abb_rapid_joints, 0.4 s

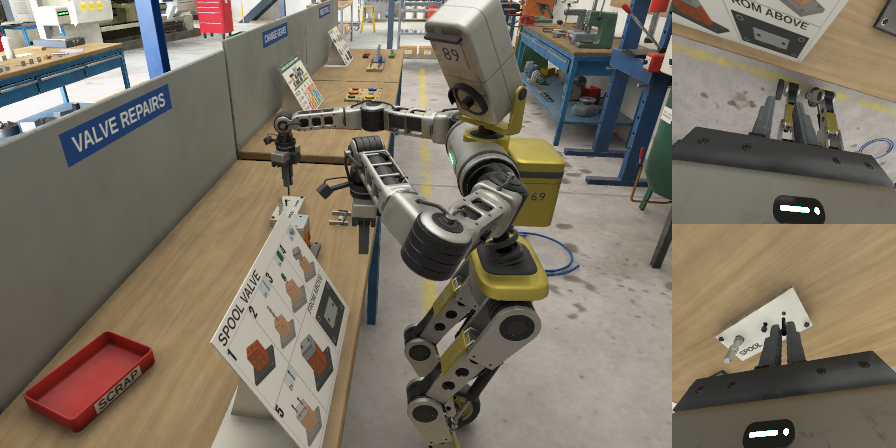R joints 89 35 -96 40 -86 85 -153, 592 -367 97, -1 0 -100, -37 -93 0, 9. L joints 106 63 -87 132 107 -98 70, 312 215 217, 0 0 -100, 0 -100 0, 26. Torso joints 403. Base. Camera 287 1079 742, 9 -87 -48, -100 -9 -1
T_ROB_R: MoveAbsJ [88.7,34.5,-95.8,40.2,-85.7,85.4,-153.0], vmax, fine, tool0;
T_ROB_R: g_MoveTo 8.7;
T_ROB_L: MoveAbsJ [105.7,62.6,-86.5,131.8,106.9,-97.9,70.4], vmax, fine, tool0;
T_ROB_L: g_MoveTo 25.6;
Set_torso [403.0];
Set_base [0.0,0.0,0.0];

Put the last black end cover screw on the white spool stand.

T_ROB_R: MoveAbsJ [85.3,33.5,-95.8,38.4,-85.9,82.1,-153.7], vmax, fine, tool0;
T_ROB_R: g_MoveTo 0.0;
Set_base [-0.1,0.0,0.0];
